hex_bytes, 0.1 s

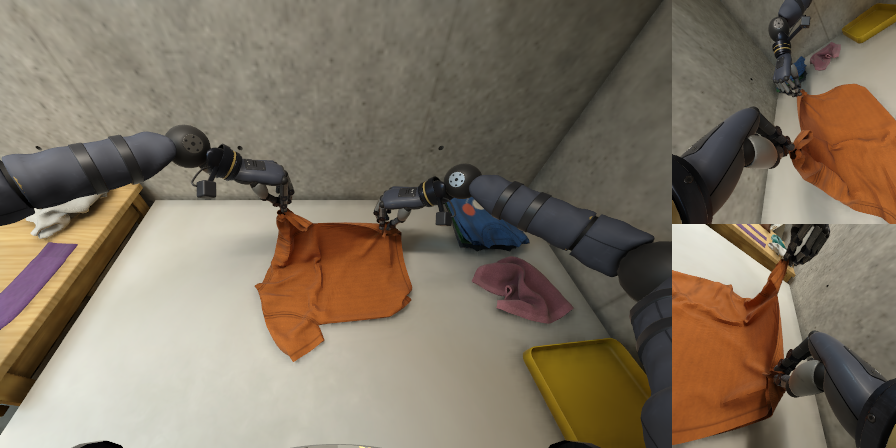R 131 524 457, -16 99 5, -93 -17 34, 0, tips 15 37 125, 21 52 126, 6 51 125, -13 47 122, -27 49 109. L -126 429 432, 16 99 5, -94 17 -31, 0, tips 11 -48 122, 22 -49 125, 5 -52 128, -13 -47 121, -28 -49 109. Base. Head 0 49. Camera 651, 0 75 66, 100 0 0

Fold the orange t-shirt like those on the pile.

82A8047D8800800800FFF8008008008008008008008008008008008008008008008278047D68007F67C8FFF800800800800800800800800800800800800800800800800800800800800
